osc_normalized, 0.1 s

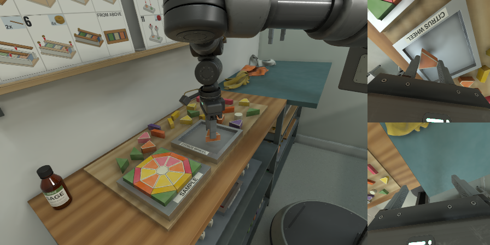R 545 -252 274, 0 0 -100, 0 -100 0, 110. L 391 422 73, 0 0 -100, 85 -53 0, 44. Base. Camera -9 827 420, 71 -52 -47, -63 -77 -10

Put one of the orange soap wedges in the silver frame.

[0.000, 0.000, 0.000, 0.000, 0.000, 0.000, -1.00, 0.001, 0.000, -0.029, 0.000, 0.000, 0.000, 0.25, 0.000, 0.000, 0.000]
